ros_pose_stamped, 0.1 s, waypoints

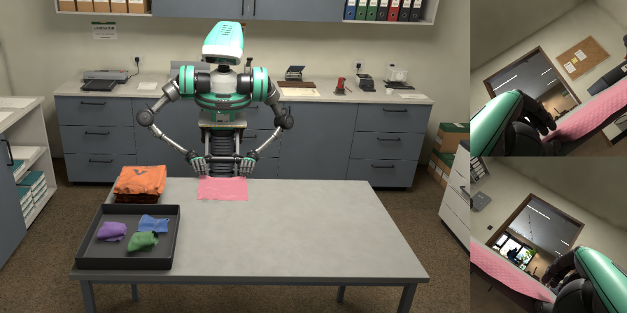R 420 -97 11, 83 26 -49, 47 14 87, 25, tips 15 28 124, 21 67 126, 4 69 125, -13 65 122, -28 68 110. L 421 101 10, 82 -23 -53, -51 14 -85, 13, tips 15 -33 125, 21 -61 125, 4 -61 125, -13 -61 122, -28 -63 110. Base. Camera 2249 -38 1012, -90 5 -44, 4 100 3
right_pose: {position: {x: 0.4204, y: -0.0973, z: 0.0112}, orientation: {x: 0.512, y: 0.694, z: 0.406, w: 0.300}}
right_gripper: {position: 0.0248}
right_thumb: {thumb_x: 0.0153, thumb_y: 0.0279, thumb_z: 0.1242}
right_index: {index_x: 0.0210, index_y: 0.0667, index_z: 0.1257}
right_middle: {middle_x: 0.0042, middle_y: 0.0686, middle_z: 0.1250}
right_ring: {ring_x: -0.0126, ring_y: 0.0654, ring_z: 0.1219}
right_little: {little_x: -0.0277, little_y: 0.0681, little_z: 0.1095}
left_pose: {position: {x: 0.4206, y: 0.1012, z: 0.0102}, orientation: {x: -0.530, y: 0.695, z: -0.388, w: 0.293}}
left_gripper: {position: 0.0131}
left_thumb: {thumb_x: 0.0151, thumb_y: -0.0329, thumb_z: 0.1247}
left_index: {index_x: 0.0207, index_y: -0.0607, index_z: 0.1250}
left_middle: {middle_x: 0.0038, middle_y: -0.0612, middle_z: 0.1251}
left_ring: {ring_x: -0.0127, ring_y: -0.0614, ring_z: 0.1216}
left_little: {little_x: -0.0279, little_y: -0.0632, little_z: 0.1096}
base: {forward: 0.0000, left: 0.0000, turn_left: 0.000}

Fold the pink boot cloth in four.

right_pose: {position: {x: 0.4200, y: -0.1054, z: 0.0108}, orientation: {x: 0.514, y: 0.695, z: 0.405, w: 0.299}}
right_gripper: {position: 0.0191}
right_thumb: {thumb_x: 0.0153, thumb_y: 0.0289, thumb_z: 0.1242}
right_index: {index_x: 0.0210, index_y: 0.0647, index_z: 0.1247}
right_middle: {middle_x: 0.0042, middle_y: 0.0674, middle_z: 0.1250}
right_ring: {ring_x: -0.0126, ring_y: 0.0654, ring_z: 0.1209}
right_little: {little_x: -0.0277, little_y: 0.0671, little_z: 0.1095}
left_pose: {position: {x: 0.4212, y: 0.1008, z: 0.0103}, orientation: {x: -0.530, y: 0.692, z: -0.392, w: 0.294}}
left_gripper: {position: 0.0130}
left_thumb: {thumb_x: 0.0151, thumb_y: -0.0330, thumb_z: 0.1251}
left_index: {index_x: 0.0215, index_y: -0.0613, index_z: 0.1251}
left_middle: {middle_x: 0.0038, middle_y: -0.0619, middle_z: 0.1251}
left_ring: {ring_x: -0.0129, ring_y: -0.0617, ring_z: 0.1218}
left_little: {little_x: -0.0278, little_y: -0.0623, little_z: 0.1096}
base: {forward: 0.0001, left: 0.0000, turn_left: 0.000}
